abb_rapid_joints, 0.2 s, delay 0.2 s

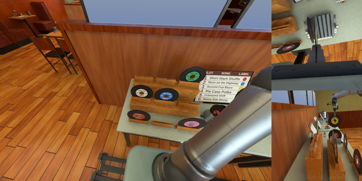R joints 38 26 -18 71 8 84 -48, 405 -425 363, 0 1 -100, -12 -99 0, 1. Torso joints 457. Base. Camera 11 161 727, 66 10 -74, 15 -99 0
MoveAbsJ [37.7,26.5,-18.0,71.4,8.0,83.7,-48.0], vmax, fine, tool0;
g_MoveTo 1.3;
Set_torso [457.0];
Set_base [0.0,0.0,0.0];

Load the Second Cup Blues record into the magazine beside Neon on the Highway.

MoveAbsJ [39.4,29.6,-16.4,78.0,8.2,73.6,-55.4], vmax, fine, tool0;
g_MoveTo 0.3;
